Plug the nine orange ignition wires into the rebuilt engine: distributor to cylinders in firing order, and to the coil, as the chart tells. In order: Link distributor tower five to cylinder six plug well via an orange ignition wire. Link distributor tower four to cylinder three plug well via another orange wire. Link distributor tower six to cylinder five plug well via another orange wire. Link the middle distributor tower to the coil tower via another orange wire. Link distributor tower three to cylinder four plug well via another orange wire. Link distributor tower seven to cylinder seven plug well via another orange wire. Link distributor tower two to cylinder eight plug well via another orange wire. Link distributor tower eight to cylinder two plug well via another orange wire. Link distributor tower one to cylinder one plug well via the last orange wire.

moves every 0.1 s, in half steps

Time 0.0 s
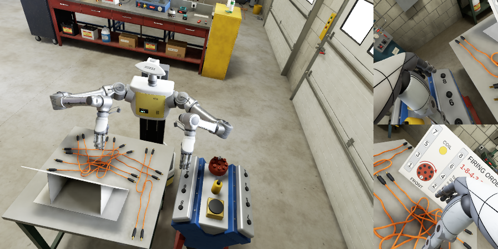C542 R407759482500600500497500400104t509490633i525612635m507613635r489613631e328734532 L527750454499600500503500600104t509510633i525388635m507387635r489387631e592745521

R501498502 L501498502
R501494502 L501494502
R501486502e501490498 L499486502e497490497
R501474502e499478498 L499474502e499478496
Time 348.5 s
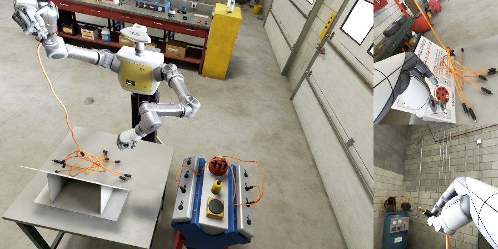C542 R386591441568550446494431428000t517540633i518560635m507549567r489546560e337650543 L449725443492599511595504532023t514477634i517422635m507453580r489457571e528698511

Rt501531485 L465514509506466507500e507508502
Rt501531485 L463512510504466507500e504506501
Rt501531485e504496499 L464512511504466507500
Rt502531485 L464514511506466507500
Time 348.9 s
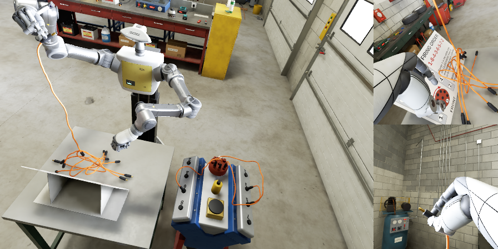C542 R386591441568550446494431428000t517540633i518560635m507549567r489546560e337650543 L441728444485598512584506554023t514477634i517422635m507453580r489457571e531699512

Rt502531485 L463514510506466507500
Rt502531485 L463516510506466507500
Rt502531485 L463514510506466507500
Rt502531485 L463514510505466505500
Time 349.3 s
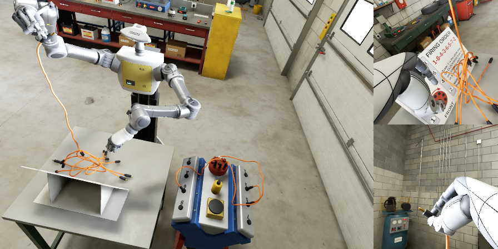C542 R386591441568550446494431428000t517540633i518560635m507549567r489546560e337649543 L434731445479597513570506571023t514477634i517422635m507453580r489457571e530702512

Rt502531485 L463512510505466505500
Rt502531485 L463512510506466507500
Rt502531485 L463514510506466507500
Rt502531485 L464516511505466505500
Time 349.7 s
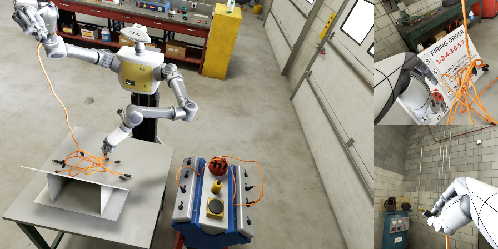C542 R386591441568550446494431428000t517540633i518560635m507549567r489546560e337649543 L425734446471595511547504588023t514477634i517422635m507453580r489457571e527705510

Rt502531485 L466514511505466505500
Rt502531485 L464514511506466507500
Rt502531485 L465514509506466507500
Rt502531485 L465512509505468505500
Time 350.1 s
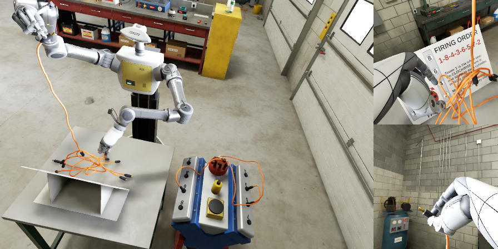C542 R386591441568550446494431428000t517540633i518560635m507549567r489546560e337649543 L417738447465593508524501597023t514477634i517422635m507453580r489457571e521710509

Rt502531485 L471510509503474503500
Rt502531485 L481506507502482501500
Rt502531485 L491504506501490502500
Rt502531485
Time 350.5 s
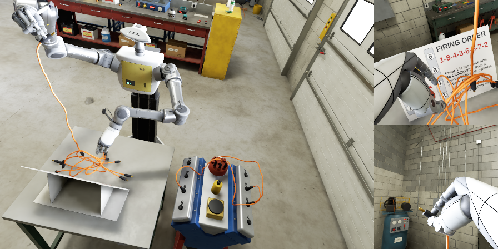C542 R386591441568550446494431428000t517540633i518560635m507549567r489546560e337649543 L413739448463593505513500599023t514477634i517422635m507453580r489457571e516712508

Rt502531485
Rt502531485
Rt502531485
Rt502531485
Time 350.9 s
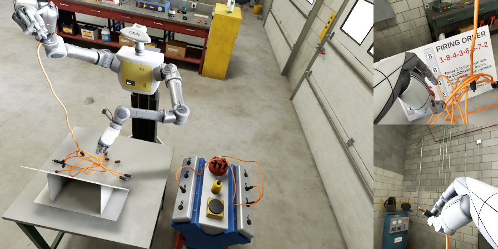C542 R386591441568550446494431428000t517540633i518560635m507549567r489546560e337649543 L414739448463593505513500599023t514477634i517422635m507453580r489457571e516713508

Rt502531485
Rt502531485
Rt502531485
Rt502531485
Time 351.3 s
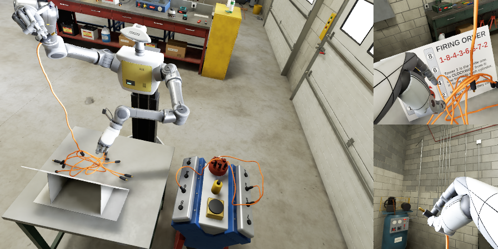C542 R386591441568550446494431428000t517540633i518560635m507549567r489546560e337649543 L414739448463593505513500599023t514477634i517422635m507453580r489457571e516713508

Rt502531485
Rt502531485
Rt502531485
Rt502531485
